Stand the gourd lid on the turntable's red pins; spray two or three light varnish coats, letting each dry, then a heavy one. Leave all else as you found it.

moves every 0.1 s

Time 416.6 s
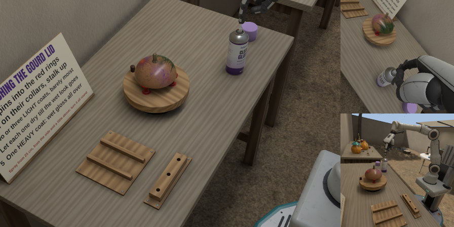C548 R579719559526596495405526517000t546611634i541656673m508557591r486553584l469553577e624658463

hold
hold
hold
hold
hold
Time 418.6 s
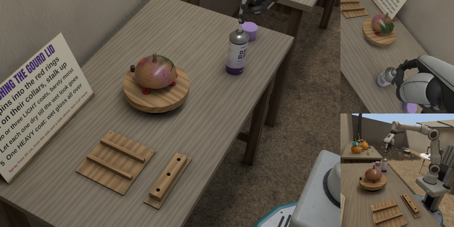C548 R579719559526596495405526517000t546611634i541656673m508557591r486553584l469553577e624658463

hold
hold
hold
hold
hold
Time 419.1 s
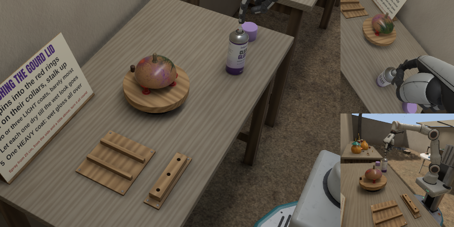C548 R579719559526596495405526517000t546611634i541656673m508557591r486553584l469553577e624658463

hold
hold
hold
hold
hold
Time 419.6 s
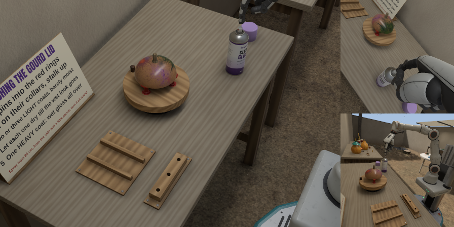C548 R579719559526596495405526517000t546611634i541656673m508557591r486553584l469553577e624658463

hold
hold
hold
hold
hold
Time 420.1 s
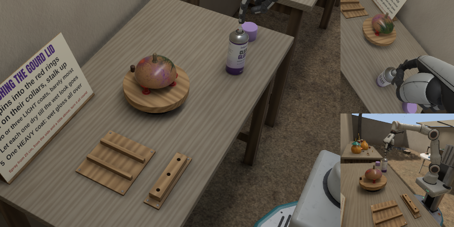C548 R579719559526596495405526517000t546611634i541656673m508557591r486553584l469553577e624658463

hold
hold
hold
hold
hold
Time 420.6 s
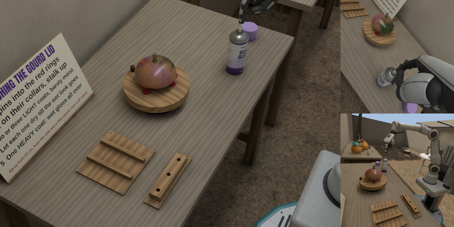C548 R579719559526596495405526517000t546611634i541656673m508557591r486553584l469553577e624658463

hold
hold
hold
hold
hold
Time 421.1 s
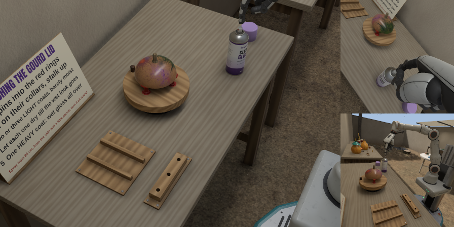C548 R579719559526596495405526517000t546611634i541656673m508557591r486553584l469553577e624658463

hold
hold
hold
hold
hold
